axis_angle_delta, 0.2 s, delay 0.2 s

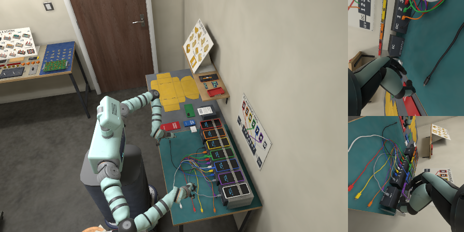R 531 -266 225, 56 -11 -82, 20 98 0, 11, tips 15 23 91, 14 56 92, 6 37 63. L 378 267 65, -2 46 -89, -100 -7 -1, 10, tips 15 -23 90, 15 -55 91, 5 -37 62. Base. Camera 446 -914 1635, -2 67 -75, 100 -1 -3

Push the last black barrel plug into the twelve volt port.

right position: 0.0 0.0 0.0; gripper: 1.0; thumb: 0.0 0.0 0.0; index: 0.0 -0.1 0.0; middle: 0.0 0.0 0.0
left position: -0.5 0.6 -3.8; rotation: -0.18 0.15 0.97 4.4; gripper: 1.0; thumb: 0.1 -0.1 0.0; index: 0.0 0.0 0.0; middle: 0.0 0.0 -0.1
base: 0.0 0.0 0.0
